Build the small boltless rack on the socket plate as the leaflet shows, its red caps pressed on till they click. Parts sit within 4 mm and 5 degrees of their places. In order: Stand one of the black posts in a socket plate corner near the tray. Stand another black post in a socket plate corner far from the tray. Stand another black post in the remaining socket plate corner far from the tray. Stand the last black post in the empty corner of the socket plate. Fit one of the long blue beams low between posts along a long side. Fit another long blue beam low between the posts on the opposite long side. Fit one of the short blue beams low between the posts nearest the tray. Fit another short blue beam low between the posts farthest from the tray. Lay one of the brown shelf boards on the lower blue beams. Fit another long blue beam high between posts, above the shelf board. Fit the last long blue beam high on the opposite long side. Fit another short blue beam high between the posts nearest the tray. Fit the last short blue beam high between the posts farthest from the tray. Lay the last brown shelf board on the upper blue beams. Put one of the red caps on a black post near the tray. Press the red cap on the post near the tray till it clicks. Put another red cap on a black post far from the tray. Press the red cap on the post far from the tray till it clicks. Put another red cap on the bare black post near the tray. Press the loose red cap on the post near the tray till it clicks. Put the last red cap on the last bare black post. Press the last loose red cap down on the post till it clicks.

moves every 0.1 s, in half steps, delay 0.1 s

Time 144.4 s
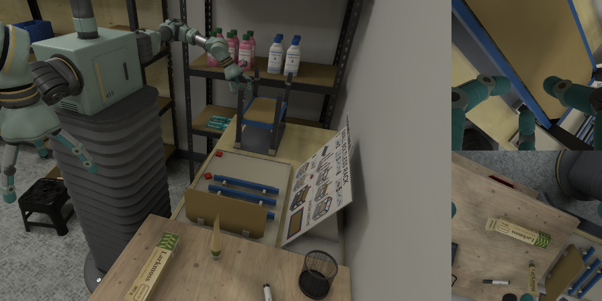C534 R414590361500600500539500592142t500418647i571541647m429541647e352563349 L525632575551581472576442470040t500528647i524486647m476486647e434578627

L473378420468552507500e528500494
L482396396468558506500e557498486
L489414380469562503500
L497440366472564497500
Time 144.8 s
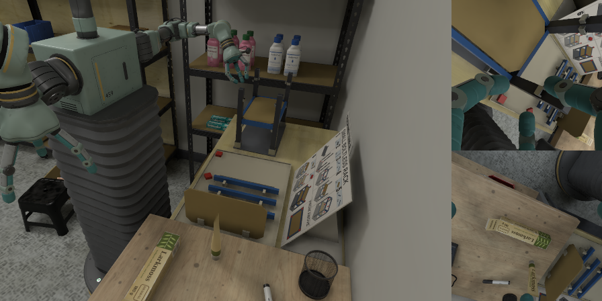C534 R414590361500600500539500592142t500418647i571541647m429541647e352562349 L520611559534576444567439458041t500528647i525486647m475486647e441577625

L502462357479564492500
L506490351488560488500
L510512349495556485500
L511534353503552483500
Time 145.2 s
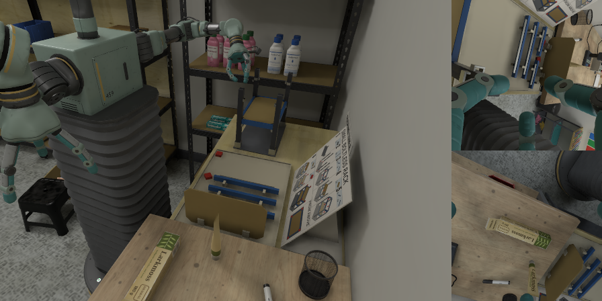C534 R414590361500600500539500592142t500418647i571541647m429541647e352562349 L521605533511567427545431444041t500528647i525486647m475486647e461574617

L514550358511550480500
L515568366517546479500e618490400
L516580373523542479500e612492392
L515592382526536480500e605498381
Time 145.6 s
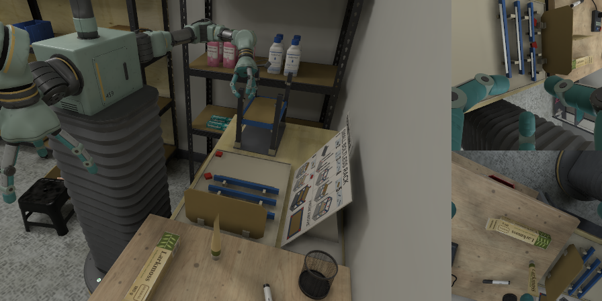C534 R414590360500600500539500592142t500418647i571541647m429541647e352563349 L523616508497572431517432429041t500528647i525486647m475486647e482573600

L512600388529534481500
L509610397530530484500
L508616405530528484500
L508624414531526486500
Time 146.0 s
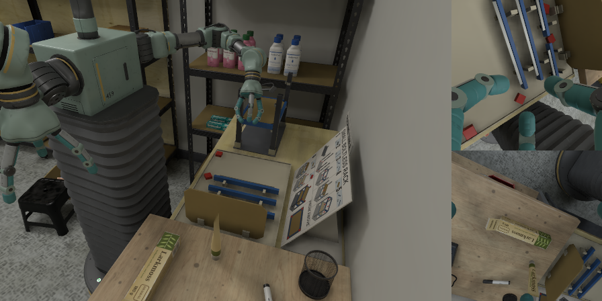C534 R414590360500600500539500592142t500418647i571541647m429541647e352563349 L526635488491584446494446416041t500528647i525486647m475486647e498575578

L505628421529524487500
L500630430526522489500
L496628441522518490500
L493608455517514495500
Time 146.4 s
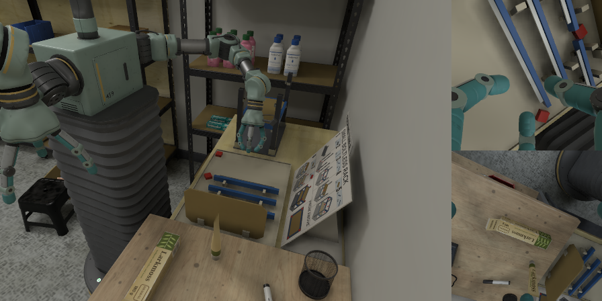C534 R414590360500600500539500592142t500418647i571541647m429541647e352563349 L527658474491592463477462410041t500528647i525486647m475486647e505583555

L493582470513510494500
L495546485
hold
L499502503500500500500
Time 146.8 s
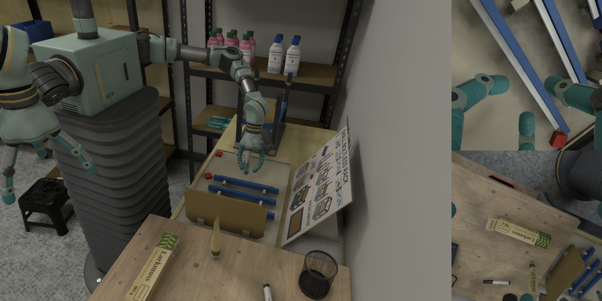C534 R414590360500600500539500592142t500418647i571541647m429541647e352563349 L526673468491595471471469409041t500528647i525486647m475486647e506588546

hold
L499496503
hold
Le503482488
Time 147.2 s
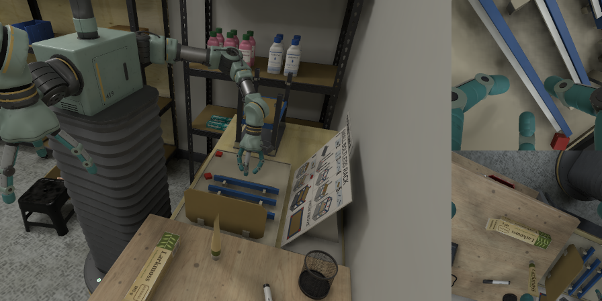C534 R414590360500600500539500592142t500418647i571541647m429541647e352563349 L526673469491595471471469409041t500528647i525486647m475486647e506589546

Le506466478
Le507456471
Le505456472
Le504464474
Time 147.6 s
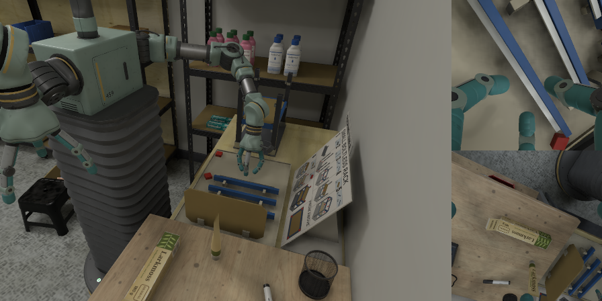C534 R414590360500600500539500592142t500418647i571541647m429541647e352562349 L526673468491595471471469409041t500528647i525486647m475486647e507581542

Le503470472
hold
hold
hold
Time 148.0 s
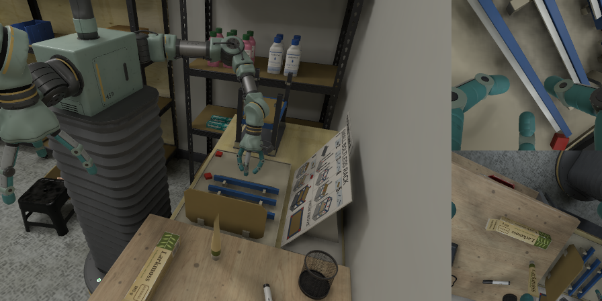C534 R414590360500600500539500592142t500418647i571541647m429541647e352563349 L526672468491595471471469409041t500528647i525486647m475486647e507577540

hold
hold
L496516500
L494536496
L492550492
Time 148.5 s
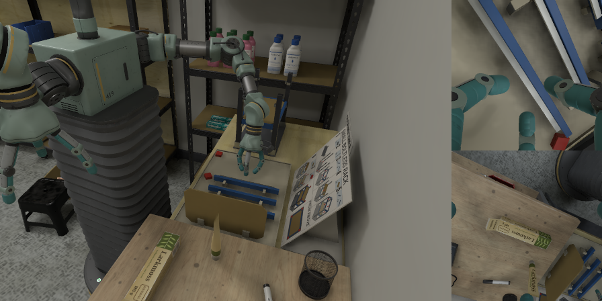C534 R414590360500600500539500592142t500418647i571541647m429541647e352563349 L526674468491595471471469409041t500528647i525486647m475486647e507579539

L495548489
L494544487
L495540489
L495526493
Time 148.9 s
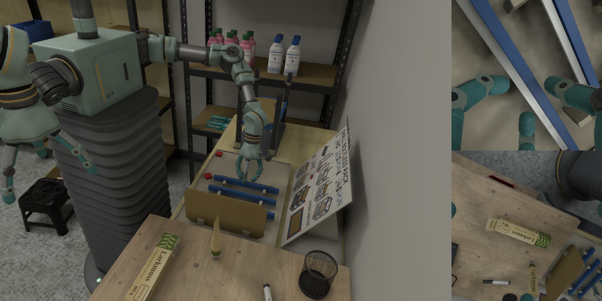C534 R414590360500600500539500592142t500418647i571541647m429541647e352563349 L525683466491595471471469409041t500528647i525486647m475486647e507586535

hold
hold
Lt500495500i495502500m504502500
Lt500488500i489506500m511506500
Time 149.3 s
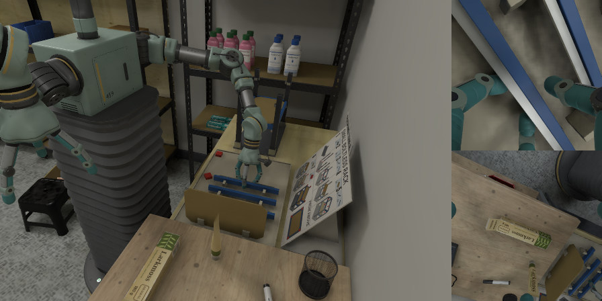C534 R414590360500600500539500592142t500418647i571541647m429541647e352563349 L525686465491595471471469409041t500528647i525486647m475486647e507587534

Lt500494498i492504497m507504497
Lt500498500i497502500m503501500
Lt500499500i498501500m503501500
Lt500490497i489506496m511506496
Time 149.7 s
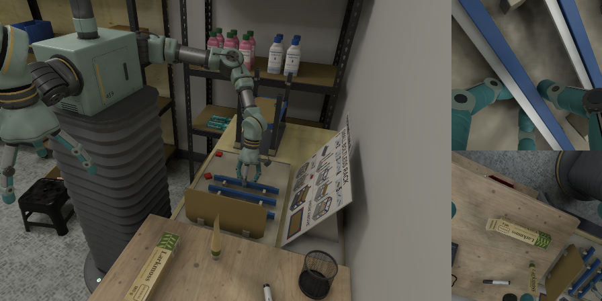C534 R414590360500600500539500592142t500418647i571541647m429541647e352563349 L525686465491595471471469409025t500521646i517490646m482490646e507587534

Lt500482492i479512488m521512488
Lt500479489i475515483m524515483
Li482513486m518513487
Lt500481490i485512488
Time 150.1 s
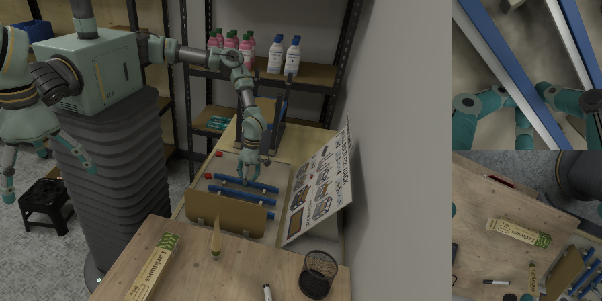C534 R414590360500600500539500592142t500418647i571541647m429541647e352563349 L525686465491595471471469409007t500516645i506493642m494493641e507587534

hold
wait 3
L498496505
hold
hold
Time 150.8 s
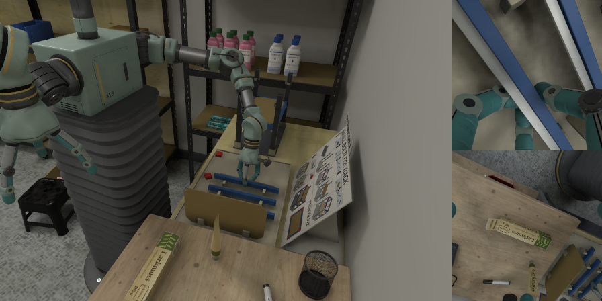C534 R414590360500600500539500592142t500418647i571541647m429541647e352563349 L525686465491595471471469409007t500516645i506493642m494493642e507587534

hold
L501472513
L504444520500498500500
L506410524500486500500
L504394524503470501500
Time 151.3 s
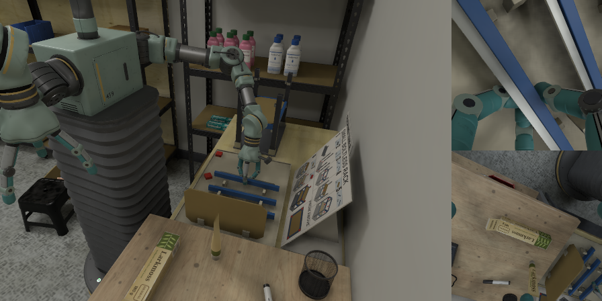C534 R414590360500600500539500592142t500418647i571541647m429541647e352563349 L526680467491595471472469409007t500516645i506493642m494493642e507581538

L508380529505446502500e498414545
L514372536508426503500e493420553
L518372547508408503500e488414551
L522376554509400500500e484420549
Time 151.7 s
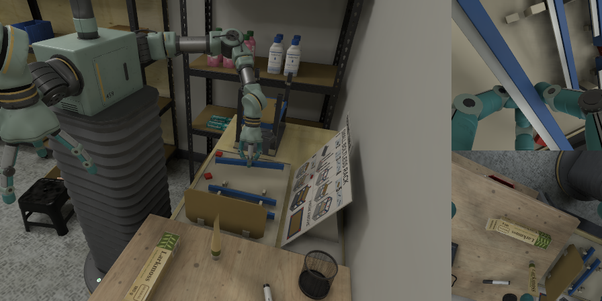C534 R414590360500600500539500592142t500418647i571541647m429541647e352563349 L528660472500596472505472404007t500516645i506493642m494493642e506565548

L524384564510394498500e481426546
L524392570512392497500e479432536
L523398577511392495500
L521404578513392494500e478440520
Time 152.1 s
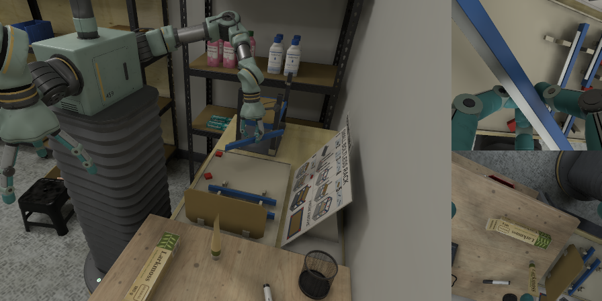C534 R414590360500600500539500592142t500418647i571541647m429541647e352563349 L533639484516597484562477425007t500516645i506493642m494493642e502552555

L519412581512392493500e482452514
L517418582513392490500
L515426588512392488500
L511430589514394487500e487466499
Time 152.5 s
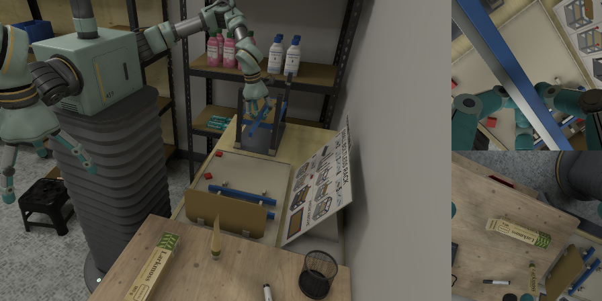C534 R414590360500600500539500592142t500418647i571541647m429541647e352563349 L537624499526597505594476477007t500516645i506493642m494493642e498542559

L507436591513394485500e489476500
L506440593513394485500e491482500
L505446596512392484500e493490505
L502452598511392484500
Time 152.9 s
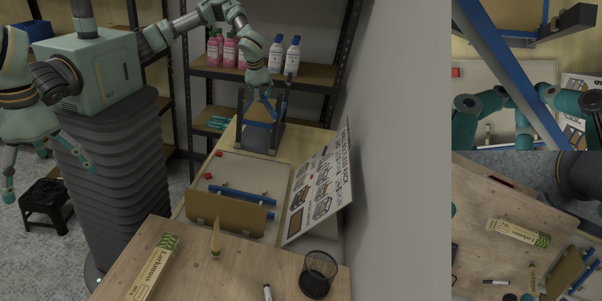C534 R414590360500600500539500592142t500418647i571541647m429541647e352563349 L539613515523593529587467537007t500516645i506493642m494493642e496538561

L496458600510392483500
L494464601508394483500e494504522
L488470602508394483500e494512531
L487476604505394482500
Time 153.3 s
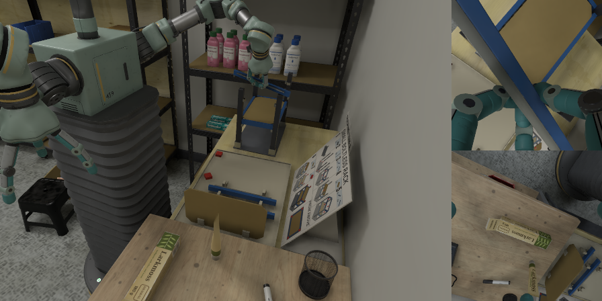C534 R414590360500600500539500592142t500418647i571541647m429541647e352563349 L538605533508589544543457580007t500516645i505493642m494493642e494538566

L483482604505394482500
L479488606503394483500
L474496605501394487500
L473504606499394487500
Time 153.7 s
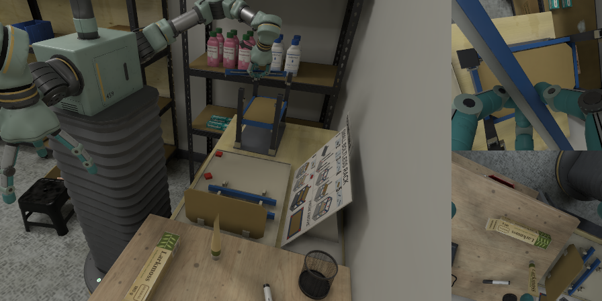C534 R414590360500600500539500592142t500418647i571541647m429541647e352563349 L534603551487589544481454586007t500516645i505493642m494493642e491541576

L470516605497394488500
L467530602495394489500
L468550595494400492500
L474568584493412494500
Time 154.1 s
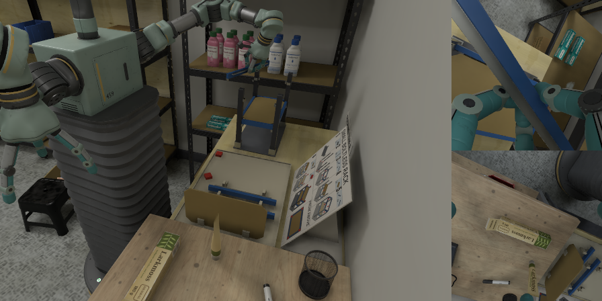C534 R414590360500600500539500592142t500418647i571541647m429541647e352563349 L529607569469591527428459556007t500516645i505493642m494493642e485550591

L488574558497442497500
L500566530
L505540507
hold
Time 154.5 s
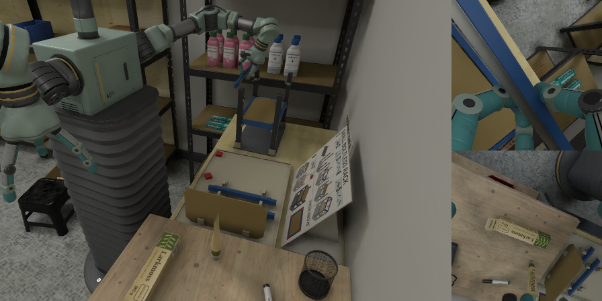C534 R414590361500600500539500592142t500418647i571541647m429541647e352563349 L527620579463592513413461530007t500516645i505493642m494493642e483559597

L498500496
hold
L496496502499500498500
hold
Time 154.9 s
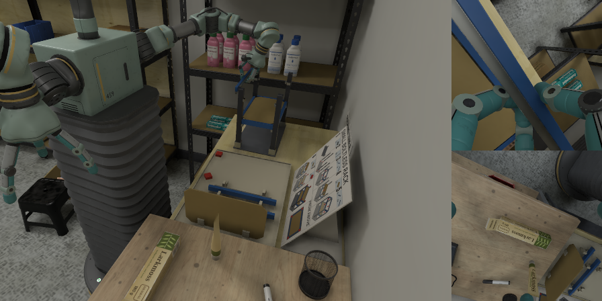C534 R414590360500600500539500592142t500418647i571541647m429541647e352563349 L527621578464592513413461530007t500516645i505493642m494493642e483560597

hold
hold
hold
L497498497
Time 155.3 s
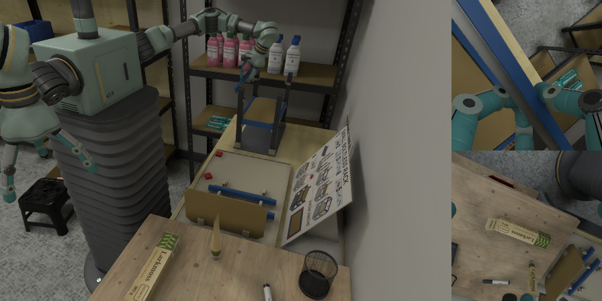C534 R414590361500600500539500592142t500418647i571541647m429541647e352563349 L527621579464592513413462530007t500516645i505493642m494493642e483560597

L497498497
hold
hold
L502498499497500499500
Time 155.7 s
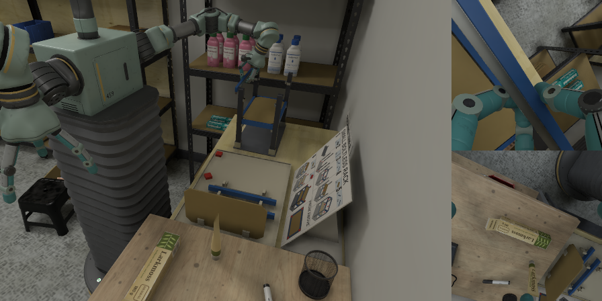C534 R414590360500600500539500592142t500418647i571541647m429541647e352563349 L527621578464592513413462530007t500516645i505493642m494493642e483560597

L505500498494498501500
L511502495494492501500
L515502494497486499500
L512500493500486500500
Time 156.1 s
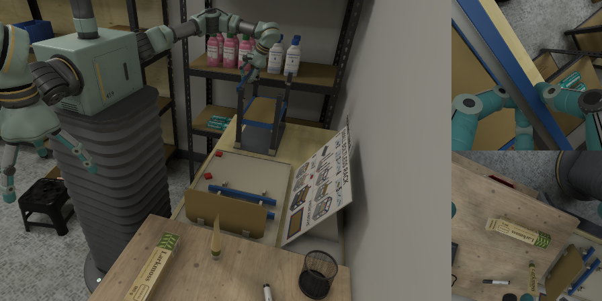C534 R414590361500600500539500592142t500418647i571541647m429541647e352563349 L529622577463593509412462528007t500516645i505493642m494493642e484561596

L508500492500490500500
L503498492500496500500
L502498490499502498500
L507496490499508498500
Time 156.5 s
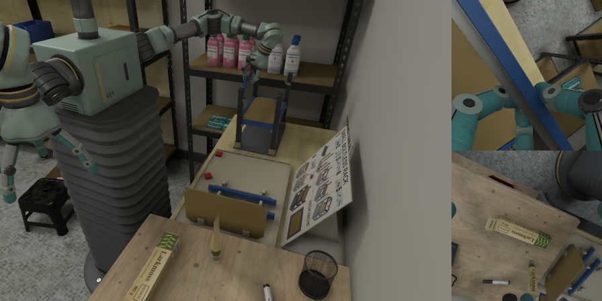C534 R414590360500600500539500592142t500418647i571541647m429541647e352563349 L531622576463593508411463524007t500516645i505493642m494493642e486561594

L509498491500512500500
L511498495500512500500
L510500498500508500500
L504500500
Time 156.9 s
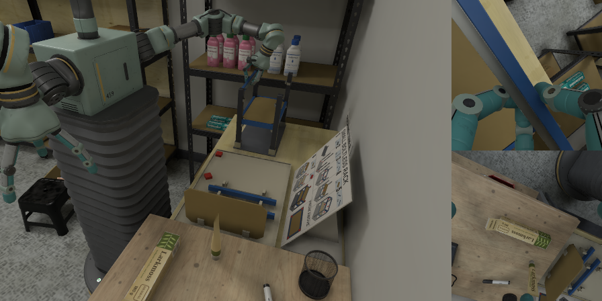C534 R414590360500600500539500592142t500418647i571541647m429541647e352563349 L533622575464593510412463530007t500516645i505493642m494493642e488560592

L501504502500502500500
L497506503
L496510502
L496510502
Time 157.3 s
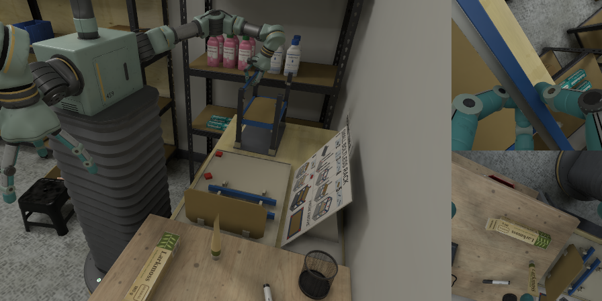C534 R414590361500600500539500592142t500418647i571541647m429541647e352563349 L534624575464593510413463531007t500516645i505493642m494493642e488561591

L496510500
L495508502
L492508501
hold
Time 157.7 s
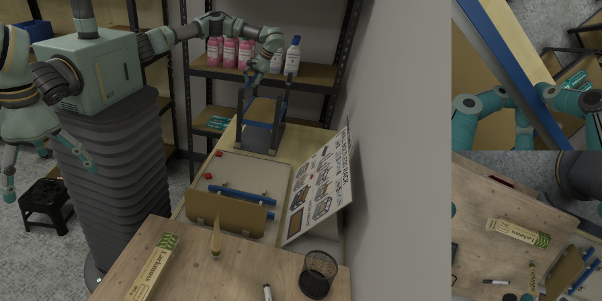C534 R414590360500600500539500592142t500418647i571541647m429541647e352563349 L533626575464593510413463531007t500516645i505493642m494493642e488562592

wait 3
L498502501t500484492i488511491m511510492
Lt500496497i500503499m499503499
Lt500509501i515495504m485495504
L496502502t500514501i521491505m480491505
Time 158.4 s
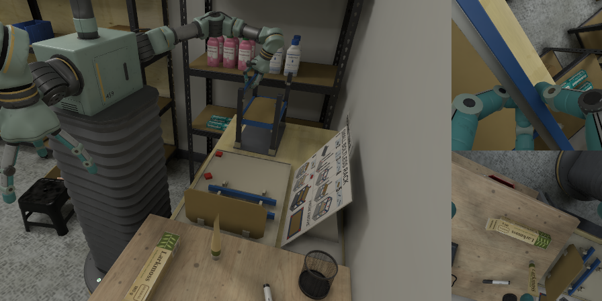C534 R414590360500600500539500592142t500418647i571541647m429541647e352563349 L533627575464593510413463531008t500518645i506493642m493494642e488563592

Lt500514501i523490504m478490505
Lt500508501i514494502m486493503
Li505498501m495498501
Lt500499500i499500500m501500500
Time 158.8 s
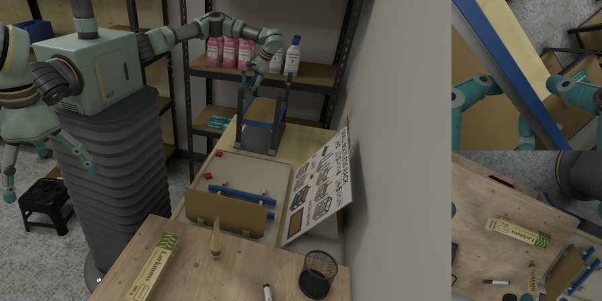C534 R414590360500600500539500592142t500418647i571541647m429541647e352563349 L533627575464593510413462531046t500531646i527485646m473485647e488563592

Lm502501500
L504484498
L515460495
L524430489500510500500t500497499i497502499m504502499
L525410482501528497500t500490497i488507496m512507495
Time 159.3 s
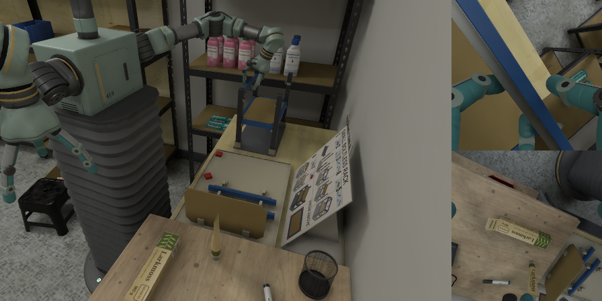C534 R414590361500600500539500592142t500418647i571541647m429541647e352563349 L535624575464593510413463531045t500530647i526484646m474485647e489560589

L522408466500554496500t500496499i495503499m506503498
L518420442499582494500t500490497i487507495m513508495
L515442419499602494500t500505502i505497502m494497503
L512464403499610494500t500505502m493496503
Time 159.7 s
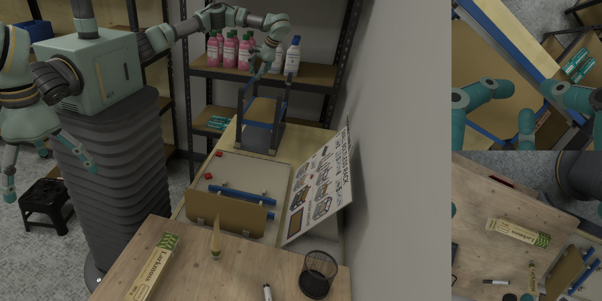C534 R414590360500600500539500592142t500418647i571541647m429541647e352563349 L539609568472594521429465561023t500522644i516490643m484491643e491549582

L510486395500612491500
L507502388500612491500
L504514385501612493500
L498524383502612495500
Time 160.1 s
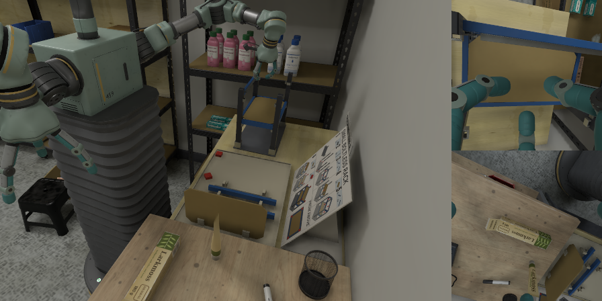C534 R414590360500600500539500592142t500418647i571541647m429541647e352563349 L542607549497594533483467593040t500528647i524486646m476486647e493546577

L496534382502612495500e519502463
L492542383502612495500
L488550385503612497500
L485556386503612497500
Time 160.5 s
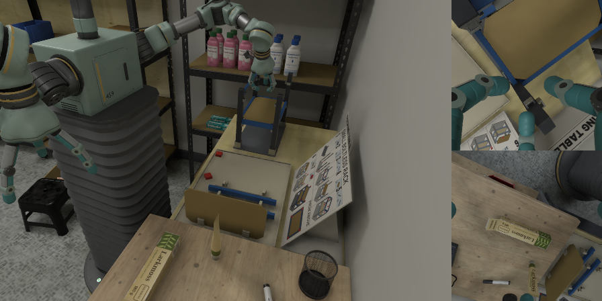C534 R414590360500600500539500592142t500418647i571541647m429541647e352563349 L543613527522593529546464581040t500528647i524486646m476486647e496547571

L480560386504612498500
L479564389504612498500
L476570391505612498500
L473574394505612498500e522540462
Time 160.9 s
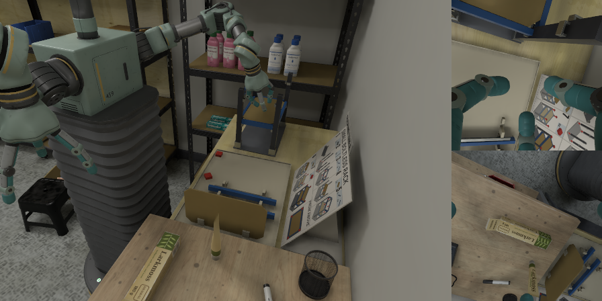C534 R414590360500600500539500592142t500418647i571541647m429541647e352563349 L540624506537592510587461532040t500528647i524486646m476486647e500553565

L469578396504612500500e522542460
L470580397505612502500
L467584401505612502500
L466588403505612502500
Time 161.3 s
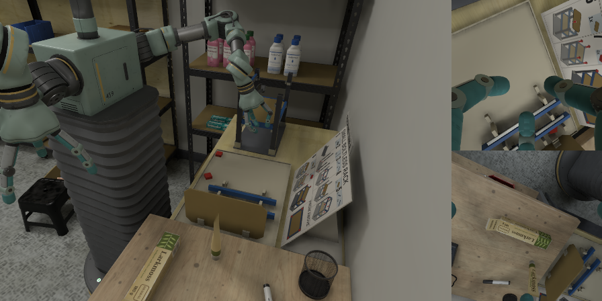C534 R414590360500600500539500592142t500418647i571541647m429541647e352563349 L535639486536592487586462467040t500528647i524486646m476486647e504560558

L466588408505612502500
L466590412505610502500
L464586420505608502500
L465582426505602502500
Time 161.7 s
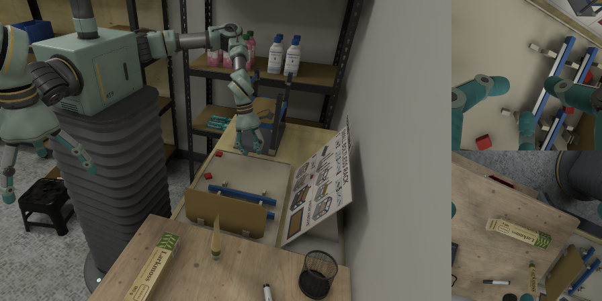C534 R414590360500600500539500592142t500418647i571541647m429541647e352563349 L528655468519594471546465418040t500528647i524486646m476486647e507571546

L470574437503596503500
L473566449503590503500
L479550463502578504500
L485534476501560502500
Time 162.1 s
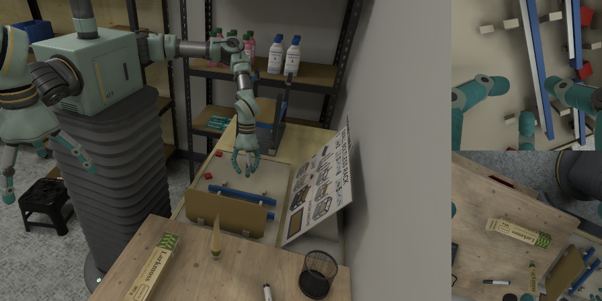C534 R414590360500600500539500592142t500418647i571541647m429541647e352563349 L523669456499595469493469405040t500528647i524486646m476486647e507581534

L493518488500540500500
hold
hold
hold
